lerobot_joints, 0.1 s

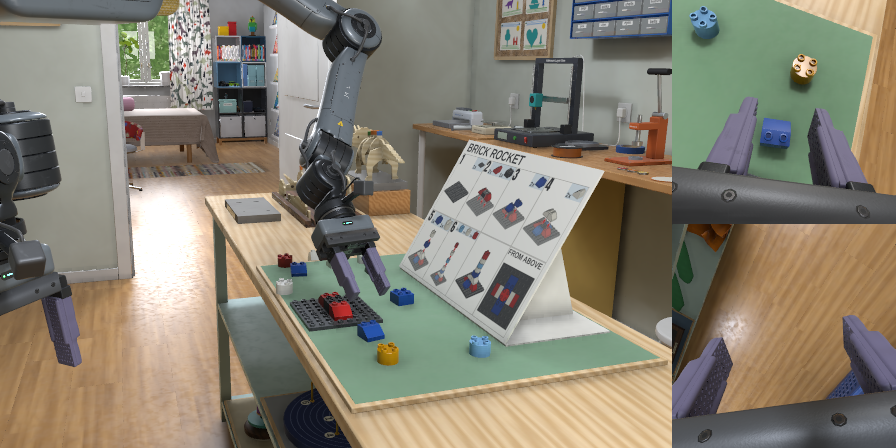R joints 20 -2 8 76 44 -92 116, 533 -312 934, 7 10 -99, 22 -97 -8, 94. L joints 44 50 -105 93 19 -31 -104, 496 223 888, 72 -20 -67, -28 -96 0, 44. Torso joints 611. Base. Camera 1183 -524 1235, -69 68 -23, 70 71 0
{"right_j1.pos": 20.0, "right_j2.pos": -2.1, "right_j3.pos": 8.0, "right_j4.pos": 75.6, "right_j5.pos": 44.3, "right_j6.pos": -92.4, "right_j7.pos": 116.2, "right_grip.pos": 100, "left_j1.pos": 44.3, "left_j2.pos": 49.7, "left_j3.pos": -105.4, "left_j4.pos": 93.1, "left_j5.pos": 18.9, "left_j6.pos": -31.4, "left_j7.pos": -104.2, "left_grip.pos": 47, "t1.pos": 610.7, "forward.pos": 0.0, "left.pos": 0.0, "turn_left.pos": 0.0}

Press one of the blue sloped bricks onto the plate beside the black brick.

{"right_j1.pos": 20.0, "right_j2.pos": -2.1, "right_j3.pos": 8.0, "right_j4.pos": 75.5, "right_j5.pos": 44.3, "right_j6.pos": -92.4, "right_j7.pos": 116.2, "right_grip.pos": 100, "left_j1.pos": 44.1, "left_j2.pos": 48.2, "left_j3.pos": -105.0, "left_j4.pos": 90.6, "left_j5.pos": 18.3, "left_j6.pos": -30.5, "left_j7.pos": -103.6, "left_grip.pos": 47, "t1.pos": 610.6, "forward.pos": -0.1, "left.pos": 0.3, "turn_left.pos": 0.0}
